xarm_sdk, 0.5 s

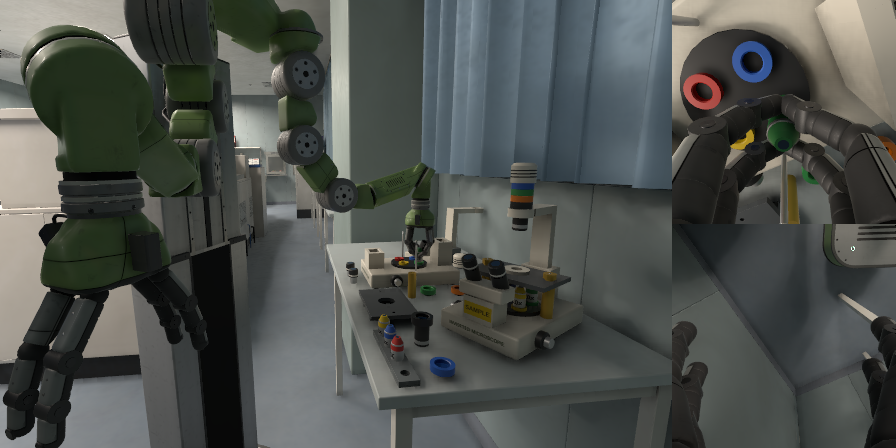R 233 -446 1007, 0 0 -100, 0 100 0, 126, tips 18 -74 147, 18 74 147, -18 74 147, -18 -74 147. L 351 507 895, 0 0 -100, 100 -4 0, 0, tips 19 3 146, 18 -7 147, -18 -4 146, -18 6 146. Base. Camera 531 -648 1195, -38 91 -17, 93 38 -2
right.set_servo_cartesian([232.6, -445.8, 1006.6, 180.0, -0.1, 180.0])
right.set_gripper_position(850)
right.move_thumb(18.4, -73.8, 146.7)
right.move_index(18.4, 73.6, 146.7)
right.move_middle(-18.4, 73.7, 146.7)
right.move_ring(-18.4, -73.6, 146.7)
left.set_servo_cartesian([351.3, 506.6, 894.5, -179.8, 0.2, 87.7])
left.set_gripper_position(0)
left.move_thumb(18.9, 3.3, 146.2)
left.move_index(18.4, -6.7, 146.9)
left.move_middle(-18.4, -4.3, 146.3)
left.move_ring(-18.4, 5.8, 146.1)
base.move(0.0, 0.0, 0.0)

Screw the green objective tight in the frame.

right.set_servo_cartesian([232.4, -445.8, 1006.6, 180.0, -0.1, 180.0])
left.set_servo_cartesian([350.3, 507.1, 895.0, -180.0, 0.1, 25.2])
left.move_thumb(18.1, -13.3, 137.4)
left.move_index(18.4, 18.6, 132.8)
left.move_middle(-18.4, 19.6, 132.3)
left.move_ring(-18.4, -17.3, 133.1)
base.move(0.0, -0.1, 0.0)
